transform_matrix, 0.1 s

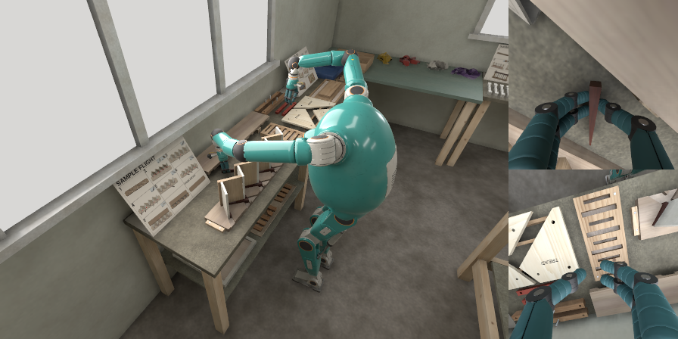R 451 -397 239, 0 0 -100, 19 98 0, 20, tips 0 -19 145, 12 18 147, -12 18 146. L 581 141 20, -10 -7 -99, 61 -79 -1, 7, tips 0 13 145, 12 -11 146, -12 -11 146. Base. Camera -183 1094 1064, 39 -65 -65, -86 -51 -1
right matrix: -0.982 0.187 0.000 0.451 0.187 0.982 -0.002 -0.397 -0.001 -0.002 -1.000 0.239; gripper: 0.020; thumb: 0.000 -0.019 0.145; index: 0.012 0.018 0.147; middle: -0.012 0.018 0.146
left matrix: 0.785 0.611 -0.104 0.581 0.608 -0.791 -0.066 0.141 -0.123 -0.012 -0.992 0.020; gripper: 0.007; thumb: 0.000 0.013 0.145; index: 0.012 -0.011 0.146; middle: -0.012 -0.011 0.146
base: 0.000 0.000 0.000

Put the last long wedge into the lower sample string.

right matrix: -0.982 0.187 0.001 0.451 0.187 0.982 -0.002 -0.397 -0.001 -0.002 -1.000 0.239
left matrix: 0.785 0.611 -0.104 0.581 0.608 -0.792 -0.066 0.141 -0.123 -0.012 -0.992 0.020; gripper: 0.000; thumb: 0.000 -0.010 0.133; index: 0.012 0.007 0.138; middle: -0.012 0.007 0.138
